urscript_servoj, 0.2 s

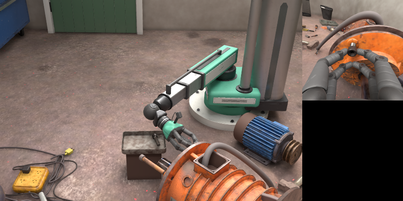R joints -57 113 113 74 -80 -15, 260 754 276, -71 65 -27, 59 75 29, 17, tips 20 -17 147, 18 16 145, -18 5 144, -18 -6 143. Torso joints 13. Camera 349 1907 1184, 6 -86 -51, -100 -6 -1
servoj([-0.9965, 0.113, 0.113, 1.2928, -1.4042, -0.2610])
rq_move(220)
set_thumb([0.020, -0.017, 0.147])
set_index([0.018, 0.016, 0.145])
set_middle([-0.018, 0.005, 0.144])
set_ring([-0.018, -0.006, 0.143])
set_torso([0.013])

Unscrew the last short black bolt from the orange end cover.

servoj([-0.9965, 0.113, 0.113, 1.2905, -1.4047, -0.2649])
rq_move(209)
set_thumb([0.019, -0.019, 0.145])
set_index([0.018, 0.021, 0.146])
set_middle([-0.018, 0.008, 0.144])
set_ring([-0.018, -0.010, 0.143])
